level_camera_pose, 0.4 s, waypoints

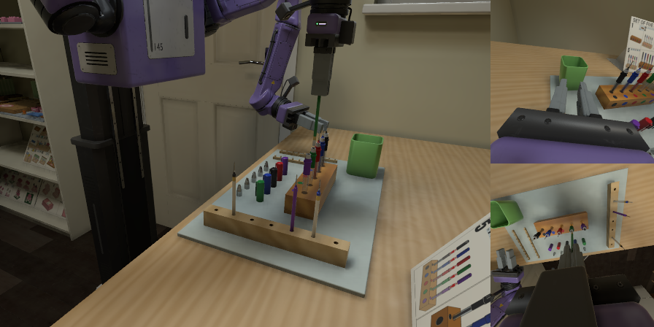R 142 83 589, 0 100 0, -43 0 -90, 5. L 218 224 850, 74 21 -64, -65 0 -76, 23. Base. Camera 333, 1 37 93, 100 -2 0
R536521397500600500457500410005 L554556462574521436435500424023 B500500500

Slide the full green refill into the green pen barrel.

R535523397500600500457500410000
